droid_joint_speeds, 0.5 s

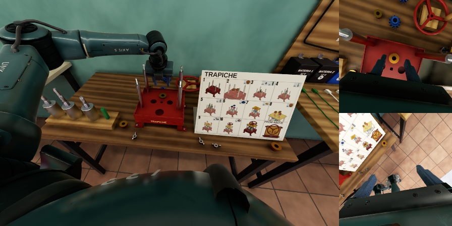R joints 145 80 -112 128 -76 105 -113, 333 -342 345, 23 -8 -97, -34 -94 0, 110. L joints 101 42 -105 92 -101 73 -114, 573 231 191, 34 8 -94, 24 -97 1, 50. Torso joints 327. Base. Head 19 47. Camera 104 26 534, 64 23 -74, 33 -94 0

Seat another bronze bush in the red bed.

[0.00, 0.00, 0.00, 0.00, 0.00, 0.00, 0.00, 0.00, 0.31, 0.30, 0.19, 0.16, 0.37, 0.47, 0.19, 0.44, 0.000, 0.000, 0.000, 0.000, 0.00, 0.00]
